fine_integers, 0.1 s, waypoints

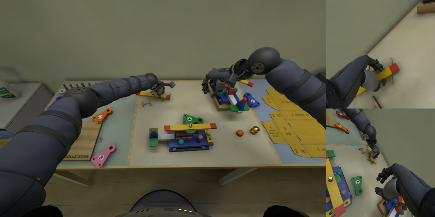R 530 -201 223, 0 0 -100, 79 61 0, 18, tips 15 31 124, 24 63 125, 6 63 125, -10 40 66, -21 39 59. L 707 15 24, -2 -4 -100, -98 21 1, 19, tips 15 -31 124, 24 -65 125, 6 -65 125, -9 -40 59, -21 -39 53. Base. Head 0 52. Camera 126 0 623, 62 0 -78, 0 -100 0
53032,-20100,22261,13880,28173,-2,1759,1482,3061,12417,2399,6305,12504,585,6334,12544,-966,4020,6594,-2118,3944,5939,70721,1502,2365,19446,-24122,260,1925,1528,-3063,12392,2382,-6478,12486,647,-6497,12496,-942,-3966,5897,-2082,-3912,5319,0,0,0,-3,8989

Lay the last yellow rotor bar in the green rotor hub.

53014,-20084,22277,13880,28171,-3,1710,1487,3039,12421,2400,6300,12505,580,6387,12462,-982,4018,6634,-2063,3951,5918,68315,515,6612,18310,-24987,255,376,1633,-4683,11896,2279,-5677,12279,607,-5583,12181,-1029,-4073,5762,-2080,-4015,5174,0,0,9,-18,8959
